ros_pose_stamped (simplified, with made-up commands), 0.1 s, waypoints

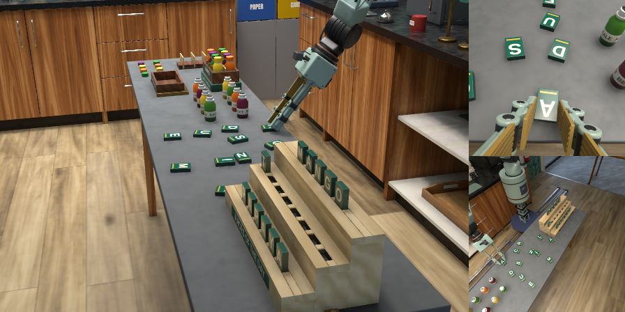R 519 -801 32, 58 -7 -81, -11 -99 0, 35. Camera 1034 858 642, -20 -90 -39, -97 23 -2
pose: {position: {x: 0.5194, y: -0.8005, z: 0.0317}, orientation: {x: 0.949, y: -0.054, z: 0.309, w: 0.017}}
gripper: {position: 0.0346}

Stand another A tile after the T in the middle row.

pose: {position: {x: 0.5209, y: -0.7989, z: 0.0431}, orientation: {x: 0.950, y: -0.052, z: 0.306, w: 0.019}}
gripper: {position: 0.0256}
